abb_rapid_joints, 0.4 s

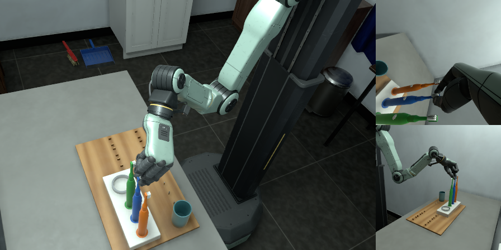R joints -15 17 118 29 -86 -65, 611 247 1112, 54 6 -84, 13 98 15, 0, tips 17 45 147, 22 67 150, 8 54 76, -13 51 68. Torso joints 749. Camera 815 651 1836, -41 -53 -74, -87 47 15
MoveAbsJ [-15.0,16.5,117.7,29.0,-86.2,-65.0], vmax, fine, tool0;
g_MoveTo 0.0;
Set_thumb [17.4,44.8,147.3];
Set_index [21.8,67.1,149.8];
Set_middle [8.3,54.0,76.3];
Set_ring [-13.4,51.4,67.6];
Set_torso [749.2];

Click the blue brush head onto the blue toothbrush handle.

MoveAbsJ [-14.9,16.1,116.9,29.1,-85.5,-65.5], vmax, fine, tool0;
Set_thumb [24.6,66.7,139.4];
Set_index [25.9,44.4,140.2];
Set_middle [8.2,53.9,76.7];
Set_ring [-13.3,50.6,68.3];
